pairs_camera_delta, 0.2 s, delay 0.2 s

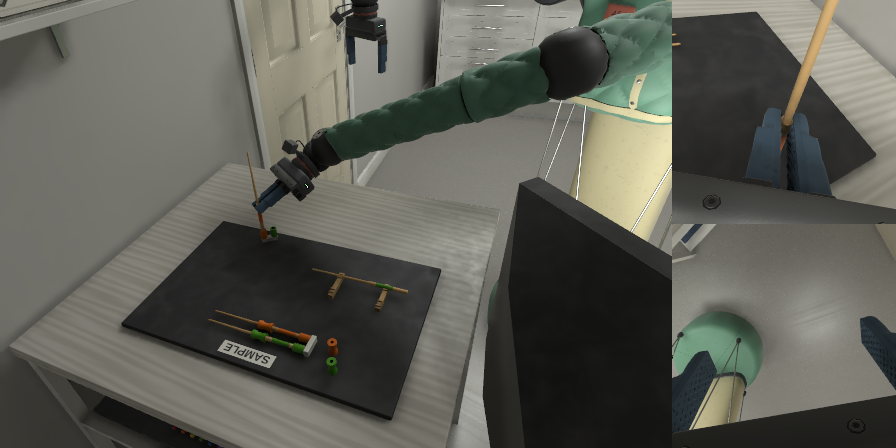R 85 -446 1242, 7 80 60, -64 -42 64, 110. L -172 -41 1008, -75 66 -9, -51 -49 71, 7. Base. Camera 1492, -6 -80 -60

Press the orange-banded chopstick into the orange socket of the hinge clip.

R: position x=+0 y=+0 z=+0 | L: position x=+0 y=+5 z=+4 grip=-6 | base forward=+0 left=+0 turn_left=+0.0
